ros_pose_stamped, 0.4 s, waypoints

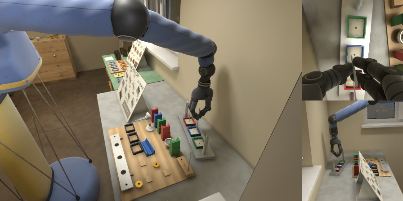R 941 -401 886, -7 -3 -100, -97 23 6, 0, tips 0 -8 176, 15 9 178, -15 6 177. Base. Camera 463 -1010 1471, 27 79 -54, 94 -34 -4
pose: {position: {x: 0.9413, y: -0.4013, z: 0.8864}, orientation: {x: 0.620, y: -0.784, z: -0.009, w: 0.036}}
gripper: {position: 0.0000}
thumb: {thumb_x: 0.0000, thumb_y: -0.0084, thumb_z: 0.1764}
index: {index_x: 0.0152, index_y: 0.0088, index_z: 0.1781}
middle: {middle_x: -0.0152, middle_y: 0.0064, middle_z: 0.1775}
base: {forward: 0.0000, left: 0.0000, turn_left: 0.000}

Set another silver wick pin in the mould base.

pose: {position: {x: 0.9419, y: -0.4018, z: 0.8835}, orientation: {x: 0.620, y: -0.784, z: -0.004, w: 0.034}}
thumb: {thumb_x: 0.0000, thumb_y: -0.0057, thumb_z: 0.1754}
index: {index_x: 0.0152, index_y: 0.0053, index_z: 0.1772}
middle: {middle_x: -0.0152, middle_y: 0.0059, middle_z: 0.1769}
base: {forward: 0.0000, left: 0.0000, turn_left: 0.001}
